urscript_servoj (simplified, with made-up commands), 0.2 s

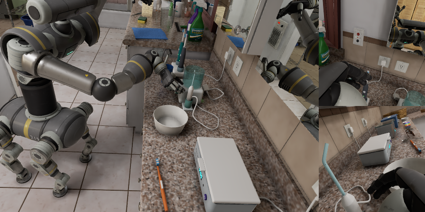R joints 113 2 -77 82 9 -106 159, 824 68 116, 81 25 -53, 26 -96 -5, 48, tips 12 9 104, 20 70 106, 5 70 105, -8 34 55, -18 33 50. L joints 51 116 44 131 98 -83 127, 542 243 415, 60 -44 -66, -57 -82 2, 81, tips 13 10 103, 18 -89 104, 3 -89 105, -11 -90 102, -24 -88 86. Torso joints 95. Camera 925 -796 626, -18 78 -59, 95 29 10
right: servoj([1.9767, 0.0265, -1.3518, 1.4322, 0.1543, -1.8445, 2.7726])
right: rq_move(102)
right: set_thumb([0.012, 0.009, 0.104])
right: set_index([0.020, 0.070, 0.106])
right: set_middle([0.005, 0.070, 0.105])
right: set_ring([-0.008, 0.034, 0.055])
right: set_little([-0.018, 0.033, 0.050])
left: servoj([0.8983, 2.0322, 0.7691, 2.2881, 1.7185, -1.4435, 2.2183])
left: rq_move(0)
left: set_thumb([0.013, 0.010, 0.103])
left: set_index([0.018, -0.089, 0.104])
left: set_middle([0.003, -0.089, 0.105])
left: set_ring([-0.011, -0.090, 0.102])
left: set_little([-0.024, -0.088, 0.086])
set_torso([0.095])

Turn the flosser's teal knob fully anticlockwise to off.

right: servoj([1.9404, 0.0287, -1.2773, 1.5046, 0.2054, -1.8634, 2.8312])
right: rq_move(115)
right: set_thumb([0.012, 0.013, 0.104])
right: set_index([0.020, 0.069, 0.106])
right: set_middle([0.005, 0.068, 0.105])
right: set_ring([-0.008, 0.034, 0.056])
right: set_little([-0.018, 0.033, 0.049])
left: servoj([0.8961, 2.0328, 0.7681, 2.2885, 1.7170, -1.4420, 2.2193])
